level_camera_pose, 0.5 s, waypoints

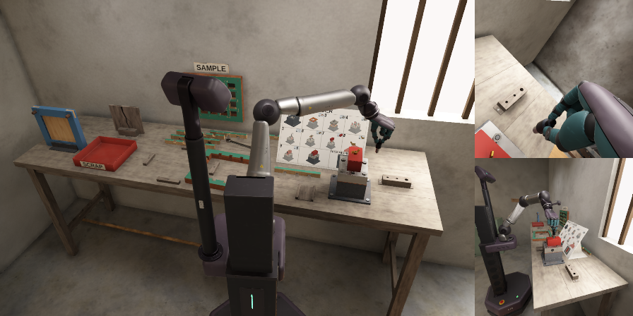R 534 771 1203, 0 100 1, 100 0 -6, 2, tips 15 35 124, 16 59 125, 7 45 63, -10 43 56, -22 42 51. Base. Camera 1055, -3 57 82, 100 5 0
R634693551500600501600500494002t500500500i500500500m500500500r500500500l500500500 B500500500

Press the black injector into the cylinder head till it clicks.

R610700545500600500596500471000t501509498i501492497
